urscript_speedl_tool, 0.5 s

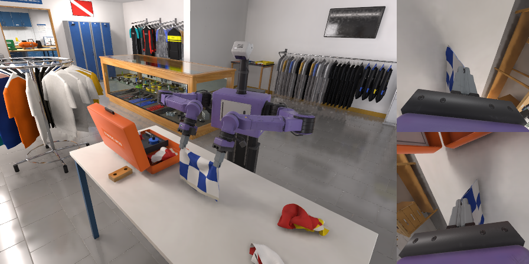R -72 558 1046, -27 92 -28, 68 39 62, 3. L 99 556 873, -28 92 -28, -69 -39 -61, 3. Base. Camera 776, 1 41 91, 100 -2 0

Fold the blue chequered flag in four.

speedl(in_tool([0.005, 0.104, 0.042, 0.06, 0.01, 0.01]), a=5) # right
rq_move(250) # right
speedl(in_tool([-0.005, -0.103, 0.042, -0.05, 0.01, 0.00]), a=5) # left
rq_move(247) # left
set_base([0.000, 0.000, 0.000])
